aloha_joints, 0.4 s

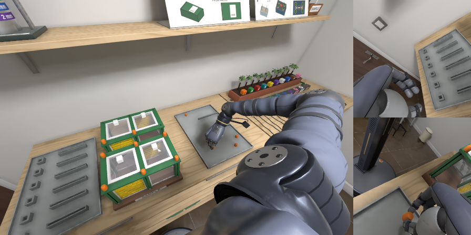R joints 36 88 -72 90 129 -66 -119, 311 -466 81, 0 0 -100, -16 99 0, 3, tips 15 34 124, 16 61 125, 7 43 65, -10 41 58, -21 41 53. L joints 63 96 -49 131 78 -69 40, 420 370 351, 0 0 -100, -100 0 0, 18, tips 15 -30 124, 24 -63 125, 6 -64 126, -10 -40 66, -22 -39 59. Torso joints 837. Base. Head -38 44. Camera 114 -51 693, 57 -45 -69, -62 -78 0
[1.096, 1.672, -0.863, 2.293, 1.360, -1.204, 0.702, 0.19, 0.015, -0.030, 0.124, 0.024, -0.063, 0.125, 0.006, -0.064, 0.126, -0.010, -0.040, 0.066, -0.022, -0.039, 0.059, 0.630, 1.544, -1.259, 1.571, 2.251, -1.153, -2.070, 0.04, 0.015, 0.034, 0.124, 0.016, 0.061, 0.125, 0.007, 0.043, 0.065, -0.010, 0.041, 0.058, -0.021, 0.041, 0.053, 0.837, 0.000, 0.000, 0.000, -0.672, 0.761]

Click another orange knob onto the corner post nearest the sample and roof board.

[1.096, 1.671, -0.863, 2.292, 1.360, -1.205, 0.702, 0.19, 0.015, -0.030, 0.124, 0.024, -0.063, 0.125, 0.006, -0.065, 0.125, -0.010, -0.041, 0.065, -0.021, -0.039, 0.059, 0.725, 1.556, -1.146, 1.684, 2.237, -1.108, -1.669, 0.00, 0.016, 0.043, 0.121, 0.017, 0.051, 0.122, 0.007, 0.044, 0.064, -0.010, 0.043, 0.056, -0.021, 0.041, 0.051, 0.837, 0.000, 0.000, 0.000, -0.670, 0.762]
